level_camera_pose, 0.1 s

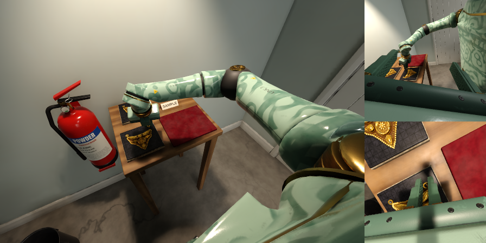R -150 452 420, -7 94 33, 98 0 22, 12. L -358 151 -10, 81 7 58, 51 41 -76, 110. Camera 1298, 0 72 69, 100 0 0
R463613355493594533598500522012 L410538248581507558551541424110

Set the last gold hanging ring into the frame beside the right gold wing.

R463615355493594533598500522008
